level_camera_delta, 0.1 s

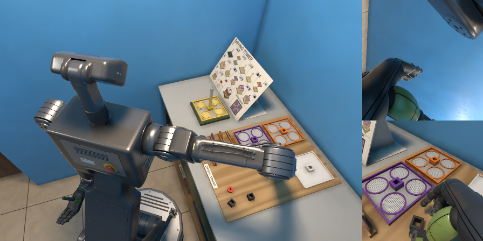R 377 989 592, -35 87 36, 72 1 69, 27, tips 15 17 124, 15 76 125, 7 43 74, -10 40 66, -21 39 60. L -579 1153 401, -33 -75 -57, 8 -62 78, 96, tips 15 12 123, 21 -106 124, 4 -106 125, -13 -107 122, -28 -104 102. Base. Camera 1854, -1 77 64, 100 1 0

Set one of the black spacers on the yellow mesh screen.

R499510502500500500495t500505500i500495500m500500500r500500500l500500500 L500500500500500500500 B500500500
